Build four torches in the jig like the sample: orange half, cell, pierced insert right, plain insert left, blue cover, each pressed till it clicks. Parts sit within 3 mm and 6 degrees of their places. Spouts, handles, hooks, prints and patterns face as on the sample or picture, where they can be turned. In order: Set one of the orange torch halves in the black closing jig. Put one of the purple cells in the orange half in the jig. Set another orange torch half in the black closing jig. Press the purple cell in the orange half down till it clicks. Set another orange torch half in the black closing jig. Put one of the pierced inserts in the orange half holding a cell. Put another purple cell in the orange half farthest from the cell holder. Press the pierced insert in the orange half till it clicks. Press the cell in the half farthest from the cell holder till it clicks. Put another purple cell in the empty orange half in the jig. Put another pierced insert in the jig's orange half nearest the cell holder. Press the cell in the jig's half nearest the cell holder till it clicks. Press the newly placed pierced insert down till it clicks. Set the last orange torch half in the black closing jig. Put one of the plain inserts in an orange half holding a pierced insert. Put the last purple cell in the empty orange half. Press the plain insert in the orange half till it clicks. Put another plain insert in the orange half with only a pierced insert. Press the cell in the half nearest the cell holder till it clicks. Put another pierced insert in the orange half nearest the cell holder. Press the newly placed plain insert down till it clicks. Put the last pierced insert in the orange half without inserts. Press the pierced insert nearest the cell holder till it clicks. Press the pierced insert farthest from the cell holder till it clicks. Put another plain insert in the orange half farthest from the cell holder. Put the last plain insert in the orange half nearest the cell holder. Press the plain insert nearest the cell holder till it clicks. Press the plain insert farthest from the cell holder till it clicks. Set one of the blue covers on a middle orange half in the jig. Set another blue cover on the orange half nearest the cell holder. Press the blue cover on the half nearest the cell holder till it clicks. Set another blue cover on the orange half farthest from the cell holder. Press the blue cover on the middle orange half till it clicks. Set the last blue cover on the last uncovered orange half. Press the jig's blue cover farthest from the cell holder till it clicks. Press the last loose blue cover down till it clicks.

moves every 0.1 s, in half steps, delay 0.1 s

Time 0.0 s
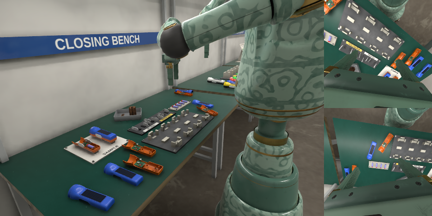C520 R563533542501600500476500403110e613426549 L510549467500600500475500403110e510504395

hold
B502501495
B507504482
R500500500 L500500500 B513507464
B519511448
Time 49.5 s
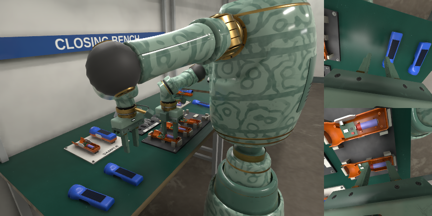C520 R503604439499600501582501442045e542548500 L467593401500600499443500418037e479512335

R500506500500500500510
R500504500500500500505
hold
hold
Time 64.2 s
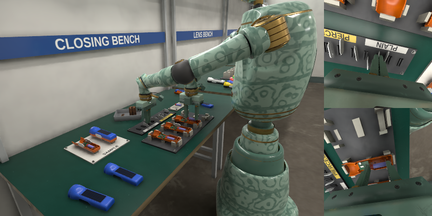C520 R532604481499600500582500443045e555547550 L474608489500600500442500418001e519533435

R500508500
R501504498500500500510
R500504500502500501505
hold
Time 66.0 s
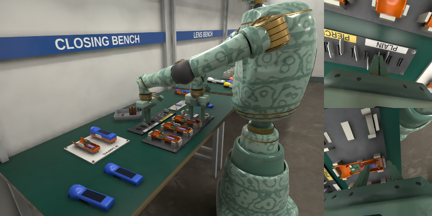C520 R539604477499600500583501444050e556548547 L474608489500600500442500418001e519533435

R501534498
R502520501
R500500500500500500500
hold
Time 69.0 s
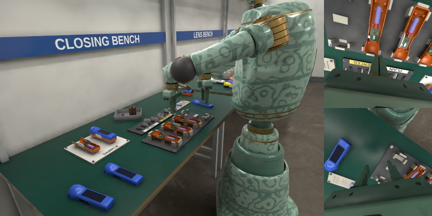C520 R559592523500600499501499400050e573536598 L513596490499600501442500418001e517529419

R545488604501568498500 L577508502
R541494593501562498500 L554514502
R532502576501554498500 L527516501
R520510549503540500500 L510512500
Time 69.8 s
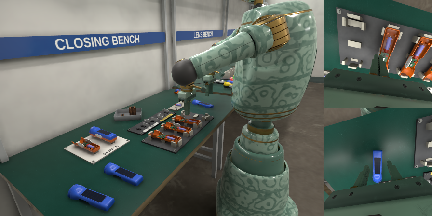C520 R570593548500600500443500418050e597529614 L527600491500600500442500418001e518531420

R500498500
hold
hold
hold
L498506499502498507500
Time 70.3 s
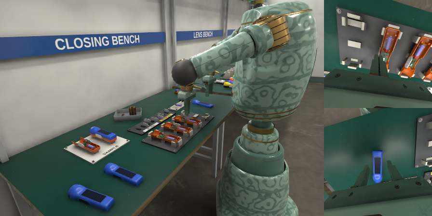C520 R570593548500600500443500418050e597529614 L527600491500600500442500418001e518531420

L497514498505498514500
L498514496506498515500
L501510498509500512500
L501506498503500505500
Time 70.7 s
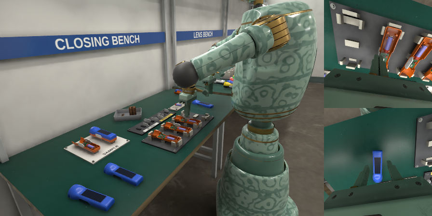C520 R570593548500600500443500418050e597529614 L526602491491599504443498418001e519534418

L501504496498500496500
L501504496493500489500
L501502496490500487500
L501500498
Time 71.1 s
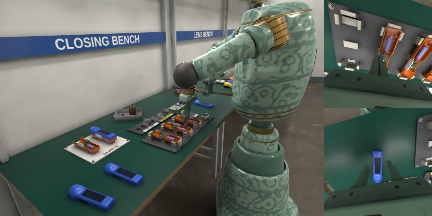C520 R570593548500600500443500418050e597529614 L527603490496600501443498418001e519533419

L500500500498500496500
hold
hold
hold
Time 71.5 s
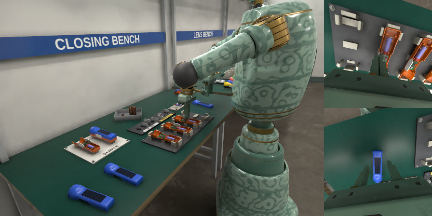C520 R570593548500600500443500418050e597529614 L527603490498600500443499418001e519533420

R496502515500500500503 L502498501500500500510
R488502531 L502498501500500500507
R479504552502500501500
R471506569
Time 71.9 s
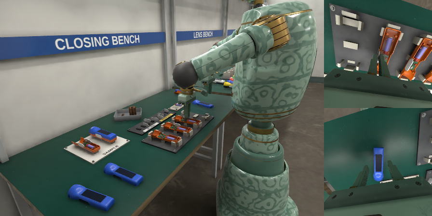C520 R567594554500600500443500418053e601526616 L527603490498600500443499418006e519533420

R466508582500502503500
R463508593500502503500 L501498498
R460508596503502502500 L501492498
R460508596503502502500 L500484497500496500531
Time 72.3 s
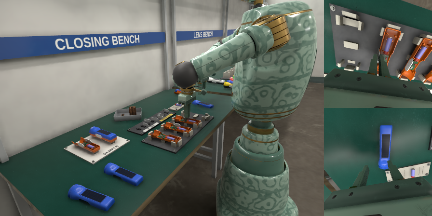C520 R560596572499600501442500419053e611521620 L527603490498600500443499418006e519533420

R460510596 L501484493507476498500
R460510596502502504500 L504488485512452494500
R460508596 L503498480516438492500
R460508596 L502506478519436492500
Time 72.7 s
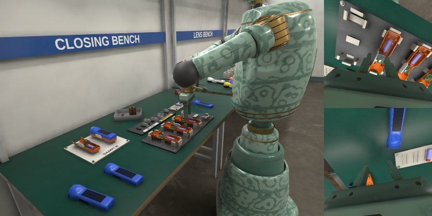C520 R552598592497600502441500419053e615518621 L527600487500600507469507405037e519532413

R460510596503500502500 L501510483515450494500
R462510594502502504500 L500508490508468496500
R465514584502502504500 L500504497504484498500
R471518569
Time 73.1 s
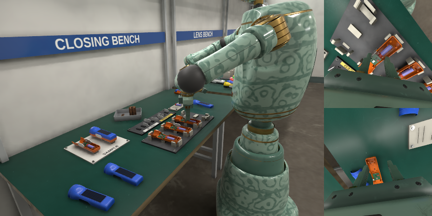C520 R544600612496600503440499420053e613519620 L527602485501599515495515401037e522535406

R483520545 L501500498
R491520521
hold
R500504500502500501500
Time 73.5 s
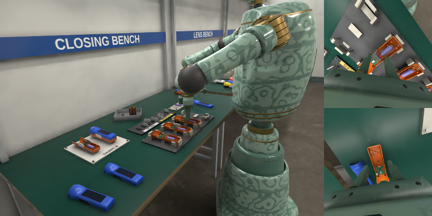C520 R541604618495600503440500420053e610521620 L527602485501599515495515401037e522535406

hold
hold
hold
R502512497 L500502500
R502526497503500500500 L500506500499500502500
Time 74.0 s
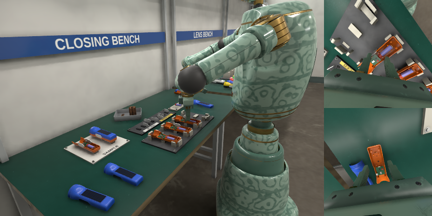C520 R541604618495600504440500420053e610521620 L527602485501599515495515401037e522535406

R502534497 L500510500
R501532498 L500510500498500503500
R500522500 L500516500
R500512500500500500477 L500522500496500502500
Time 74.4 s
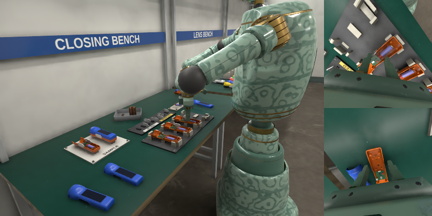C520 R542611618495600505440501420053e609524619 L527603485499599514495514401037e522535407

L500528500496500502500
R499502502 L500530500
R497502500 L500522497
L500512497500500497500
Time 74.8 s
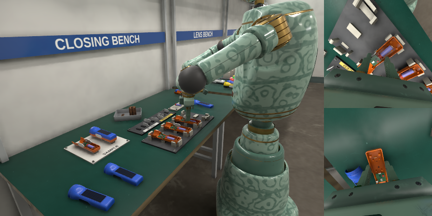C520 R542612618495600505440501420038e609524618 L527603485497599513494513401038e522535407

R497502500500498500490 L500502497501500496500
L500496497501500496500
R499502502500500500500 L501494498
L500494500500500500500
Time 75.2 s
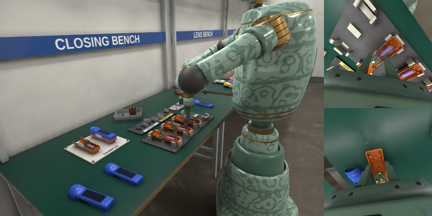C520 R542612618495600505441501419038e609524619 L527603485500599515495515401037e522535406

hold
hold
R500486500 L496486502
R500470497 L491476505500502500500
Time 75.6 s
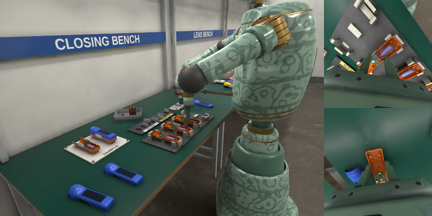C520 R541612618495600505441501420038e609524619 L527602485500599515495514401037e522534406

R501448486 L483476512500518503500
R502440466 L475486516498540506481
R502450436498498499500 L470492519498566509500
R506470408 L468496521497586510500
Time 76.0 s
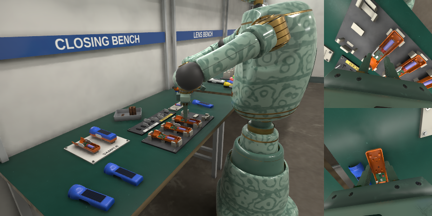C520 R541601613495600505441501420038e611520620 L523598487500599514475513404021e520532409

R506484392e480500497 L468498518496596512500
R506492388498500496500 L470500519496598512500
R506496388 L470500519497598513500
R506500388 L470502519497600510500
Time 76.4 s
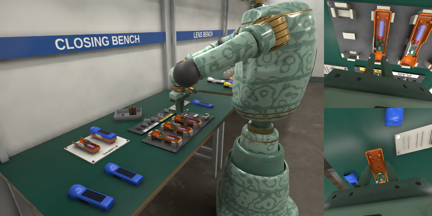C520 R542598591496600504441501419038e605522619 L516598492500599511420507441018e519531415

R506498388 L470500519497600510500
R506496388498498499500 L468500521497598510500
R506496388 L468500521498598509500
R506496388497500498500 L468502518497598508500
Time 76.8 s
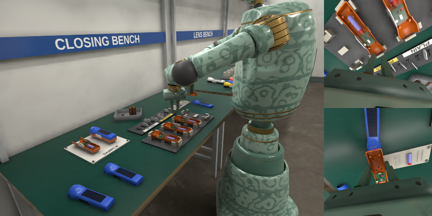C520 R543598568497600504442501419038e594527614 L509598496500600508400499507018e518532421

R506498388 L468502518497598508500
R506498388 L470500519497600508500
R505496390498498499500 L470500519497600508500
R505496390 L470500519498598506500
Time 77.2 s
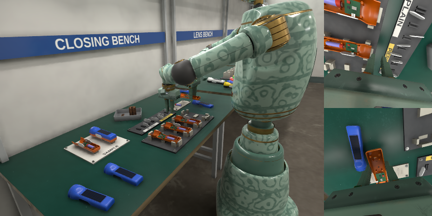C520 R544597545498600503441501419038e579532604 L503598500500600505429497570018e518532428

R506496388 L468500521496598505500
R506496388498500499500 L468502521496600505500
R506496388 L468502521498600503500
R507498391497500498500 L469506517498598503500
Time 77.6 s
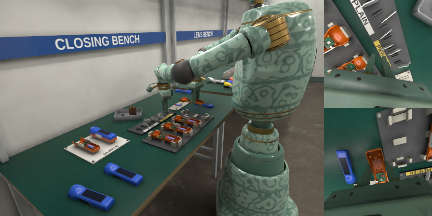C520 R545597522499600502442501419038e564535588 L496599504500600502492498600018e519534436

R507502404 L471508518498590503500
R506508421498498499500 L474512517499580502500
R504514450 L482516514499558502500
R503516474 L489520507499536502500
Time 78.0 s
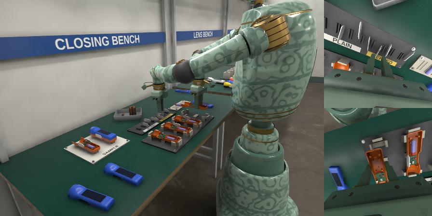C520 R546598503500600502443501418038e556537573 L490601508501600500551499586018e521535444

R502512491497500500500 L495514503499518502500
hold
L500498500502500501500
hold
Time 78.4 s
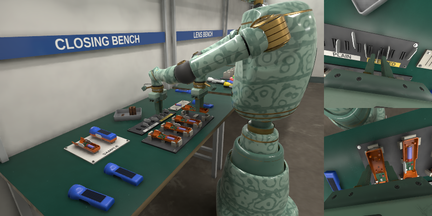C520 R546600502500600500443500418038e557539573 L489604509500600499560500580018e522536445

hold
hold
hold
R502508501 L501508498
R503518502500498503500 L502516497
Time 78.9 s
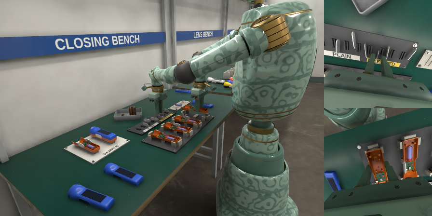C520 R546600502500600501443500418038e557539573 L489604508500600500560500580018e522536445

R502522504 L504520498
R500520503 L503518500
R500518503 L500514500
R502516501 L500508500
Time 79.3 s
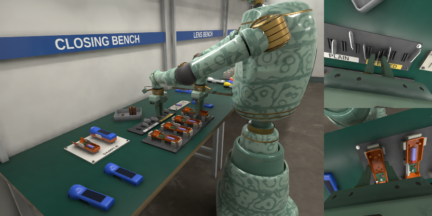C520 R546605502499600501443500418038e559542573 L490608508500600500560500580018e523538446

R500514500
R500512500 L503500500501500498482
R500510500
R500508500500500500513 L500498500500500500500
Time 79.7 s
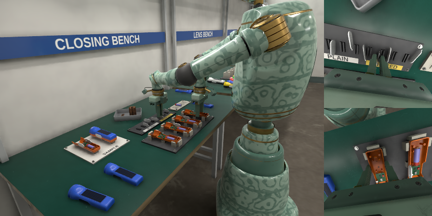C520 R546608502499600501443500418038e560544573 L490608508501600501560499580001e523538446

hold
R500500500
hold
R501496498
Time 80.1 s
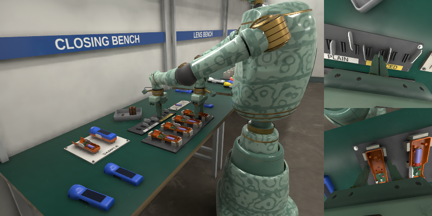C520 R546608502499600501444500417051e560544573 L489608508500600500560500580001e523538446

hold
hold
hold
R500484500 L501484498
R499468504500498500510 L501468498
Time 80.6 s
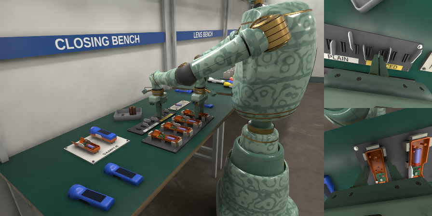C520 R546607502499600501444500417051e559543573 L490607508500600500560500580001e523538445

R490464523500490500500 L501460498
R479472542500478500500 L505462497500498500500
R473484557501462498500e519488548 L513466490500482500500
R471492563501452498500 L520472485500462500500
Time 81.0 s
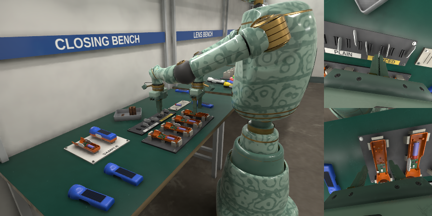C520 R543601510499600500457500410061e560539579 L491600507500600500556500583001e521535442

R471498563501446498500 L524480479500436500500
R468500564500446500500 L529486477498418499500
R469500565500446500500 L531492476498410499500e490486464
R469500565500444500500 L531494476498408499500
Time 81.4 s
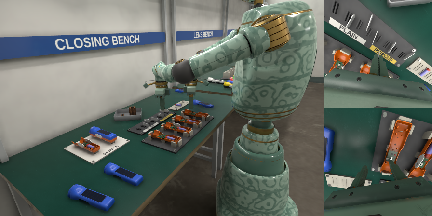C520 R536601523500600500494500400061e566537589 L496597503500600501507500600001e519533434

R471500563500444500500 L531496473500406500500
R469500562500446500500 L531498473501406498500
R469500562502446501500 L531500476501408498500
R469500565502444501500 L531500476498408499500
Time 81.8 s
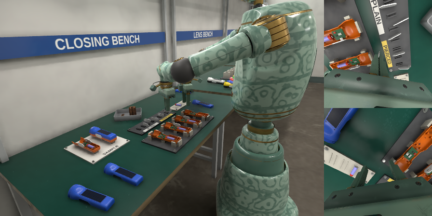C520 R530601536500600500533500405061e571536595 L502596498499600501444499583001e517531427

R469500565500444500500 L531498476498406499500
R471500563500446500500 L531498473498406499500
R469504562502450501500 L533500475500408497500
R472510559502456501500 L531500473500408500500
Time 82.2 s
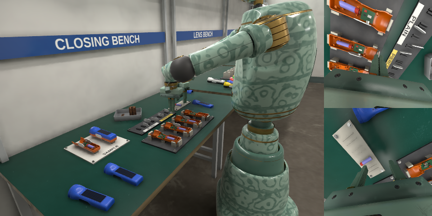C520 R523602550500600500566500425061e575534600 L509596493500600501405499530001e517528421

R479516542500468500500 L531500476500406500500
R491518521500480500500 L531500476500406500500
R498512506502490501500 L531502473498408499500
L530502475498408499500
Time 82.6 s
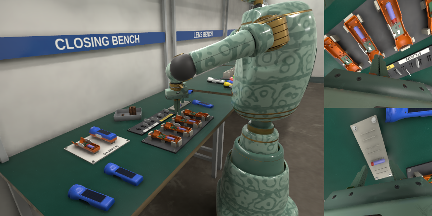C520 R521605556500600500577500437061e576536600 L515596487499600500406499465001e517526416

L530506475500414500500
L530510478500424500500
L522514484501446498500
L513518490500466497500
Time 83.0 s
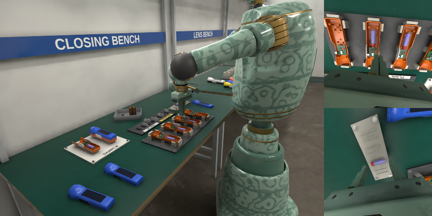C520 R521605556500600501577500437061e576536600 L520598483499600500437500422001e517526413

L507512495
L501504498500496500500
hold
hold
hold
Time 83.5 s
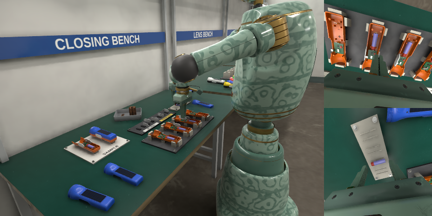C520 R521605556500600501577500437061e576536600 L521600482500600500442500418001e517527412

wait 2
R502508501500490500500 L502506501504498508500
R502516501498482499500 L502510501507498513500
R502520501 L502512501509498515500
R500518500499496502500 L501510498509500512500
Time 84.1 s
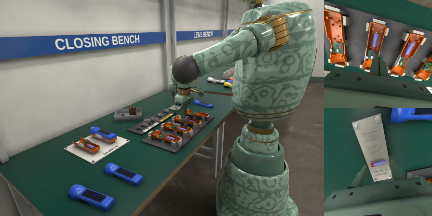C520 R521608556501600500582499443061e576537599 L521602483493600504443499418001e518528411

R501512498 L503506500503500505500
R501506498 L504504498497500498500
L504504498493500489500
L501502498491500485500
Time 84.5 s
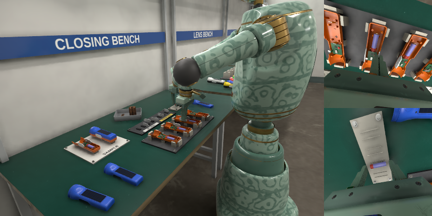C520 R521610556500600500582500443061e577538599 L522603482493600504443499418001e519529411

L500500500493500489500
hold
hold
R500498500500500500476
